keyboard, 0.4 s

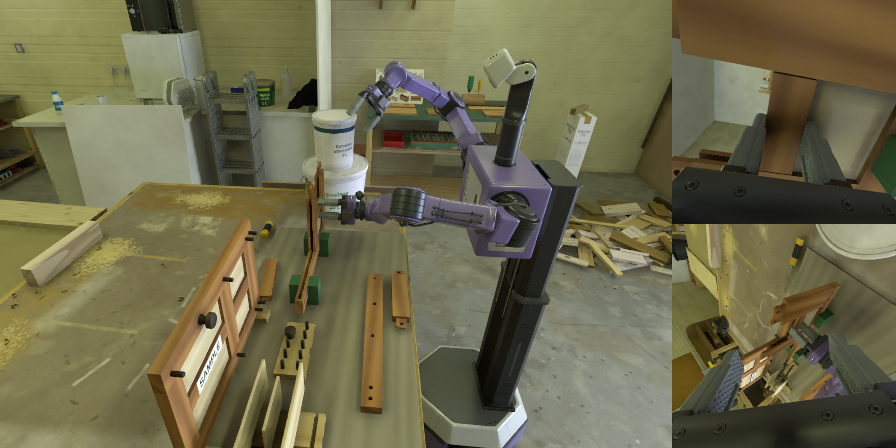R 83 414 1429, -62 70 -36, 59 72 37, 94. L -53 670 1233, -99 1 10, 1 100 0, 39. Base. Camera 866, 0 51 86, 100 0 0

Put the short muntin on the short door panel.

L> f2 x10
